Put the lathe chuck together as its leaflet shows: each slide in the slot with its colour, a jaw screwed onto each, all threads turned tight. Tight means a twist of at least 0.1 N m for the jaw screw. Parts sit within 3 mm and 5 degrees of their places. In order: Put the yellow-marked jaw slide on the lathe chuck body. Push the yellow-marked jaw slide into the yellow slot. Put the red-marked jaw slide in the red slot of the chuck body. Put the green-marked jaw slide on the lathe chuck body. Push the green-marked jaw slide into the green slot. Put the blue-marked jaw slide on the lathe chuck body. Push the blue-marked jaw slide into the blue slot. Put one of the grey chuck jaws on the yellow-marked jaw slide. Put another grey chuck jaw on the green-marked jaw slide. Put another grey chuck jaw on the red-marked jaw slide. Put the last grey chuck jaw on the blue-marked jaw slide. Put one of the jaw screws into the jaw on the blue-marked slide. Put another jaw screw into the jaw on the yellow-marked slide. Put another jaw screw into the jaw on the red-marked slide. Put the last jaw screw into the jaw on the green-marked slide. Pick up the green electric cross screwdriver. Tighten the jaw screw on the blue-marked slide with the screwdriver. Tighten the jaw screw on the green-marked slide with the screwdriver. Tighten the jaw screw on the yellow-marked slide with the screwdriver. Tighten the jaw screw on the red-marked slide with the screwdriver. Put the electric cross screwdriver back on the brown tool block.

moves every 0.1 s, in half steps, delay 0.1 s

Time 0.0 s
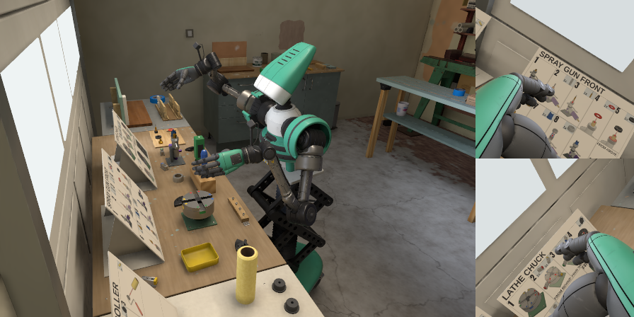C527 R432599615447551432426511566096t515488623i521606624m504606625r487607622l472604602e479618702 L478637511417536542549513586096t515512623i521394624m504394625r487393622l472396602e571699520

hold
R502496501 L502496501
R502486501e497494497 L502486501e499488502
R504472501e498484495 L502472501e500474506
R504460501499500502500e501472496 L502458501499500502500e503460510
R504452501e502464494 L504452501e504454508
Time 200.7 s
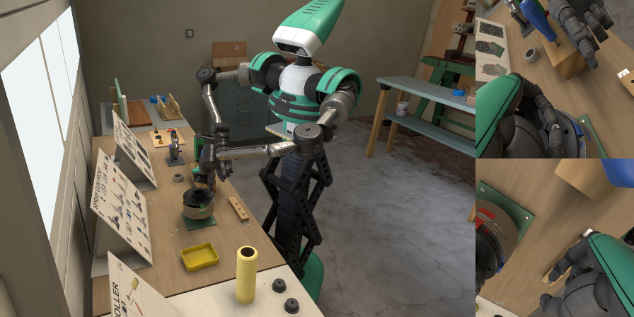C527 R493675550524523406490597521008t515531625i516563625m506543574r490540566l478539559e468603662 L478676528505600502536500407000t518466606i519445608m507456570r490459562l478460556e562611498

L503506499503500491500
hold
hold
L502500501
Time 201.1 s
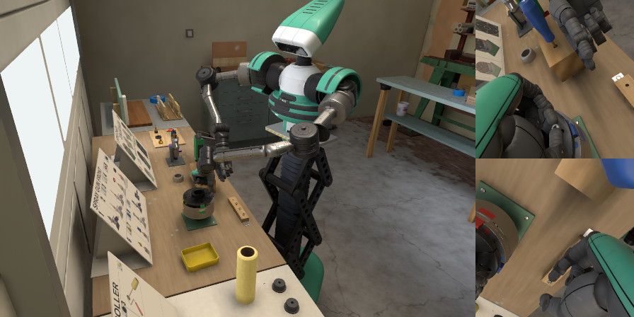C527 R493675550524523406490597521008t515531625i516563625m506543574r490540566l478539559e468603662 L479677528511599505536500407000t518466606i519445608m507456570r490459562l478460556e560612500

hold
hold
L500502500
L499504502
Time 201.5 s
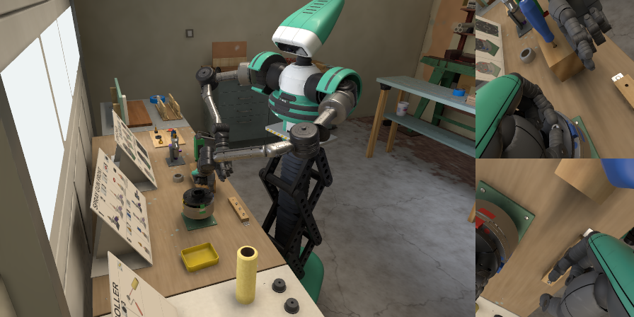C527 R493675550524523406490597521008t515531625i516563625m506543574r490540566l478539559e468603662 L479677528511599505536500407000t518466606i519445608m507456570r490459562l478460556e560612500

L499506502
L500506500
L500506500
L500504500
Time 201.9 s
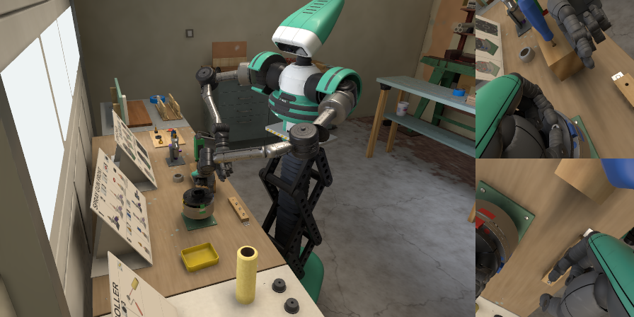C527 R493675550524523406490597521008t515531625i516563625m506543574r490540566l478539559e468603662 L479678528511599505536500407000t518466606i519445608m507456570r490459562l478460556e560612501

L500500500
hold
hold
hold
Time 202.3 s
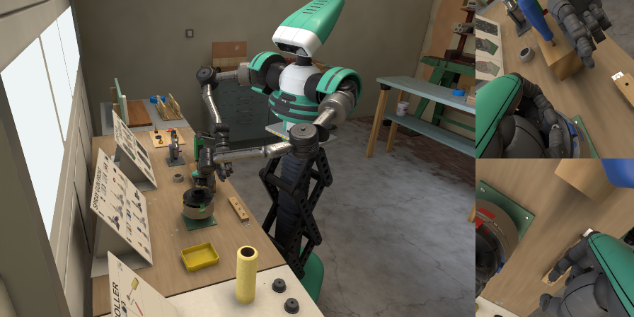C527 R493675550524523406490597521008t515531625i516563625m506543574r490540566l478539559e468603662 L479678528511599505536500407000t518466606i519445608m507456570r490459562l478460556e560612501

hold
hold
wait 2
L499498502
L501500503
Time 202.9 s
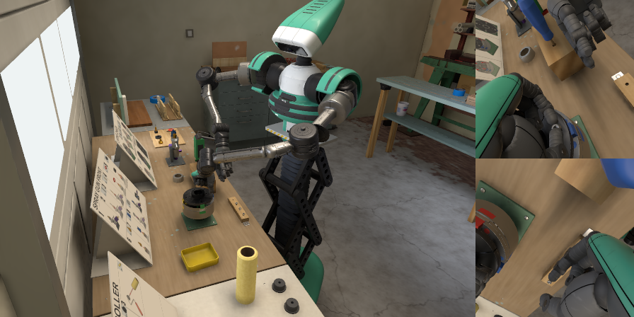C527 R493675550524523406490597521008t515531625i516563625m506543574r490540566l478539559e468603662 L479678528511599505536500407000t518466606i519445608m507456570r490459562l478460556e560612501

L501502503
hold
L500500500
hold
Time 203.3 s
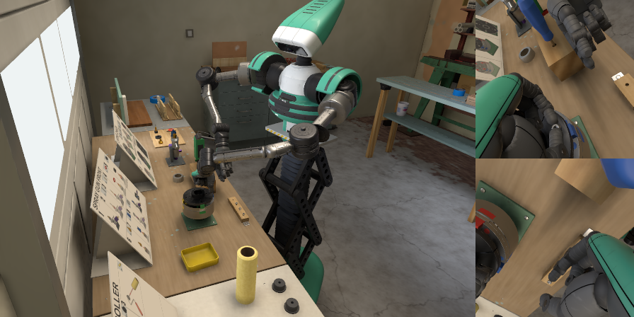C527 R493675550524523406490597521008t515531625i516563625m506543574r490540566l478539559e468603662 L479678528511599505536500407000t518466606i519445608m507456570r490459562l478460556e560612501

hold
hold
hold
hold
